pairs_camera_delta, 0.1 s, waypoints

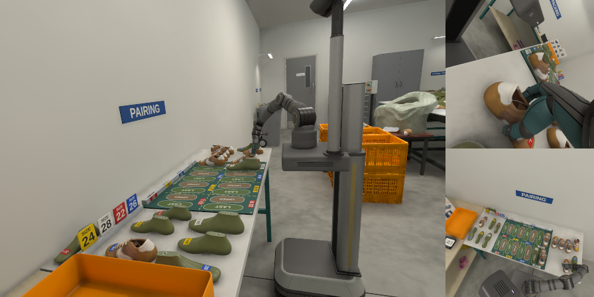R 227 20 1651, -14 94 30, -23 26 -94, 45, tips 13 9 104, 18 66 105, 4 66 105. Base. Camera 464, -9 -97 -24

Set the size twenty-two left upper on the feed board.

position x=-7 y=-43 z=-12 grip=-14 thumb thumb_x=+1 thumb_y=+14 thumb_z=-1 index index_x=+0 index_y=-10 index_z=-1 middle middle_x=+0 middle_y=-7 middle_z=-1 | base forward=-1 left=+0 turn_left=+0.0
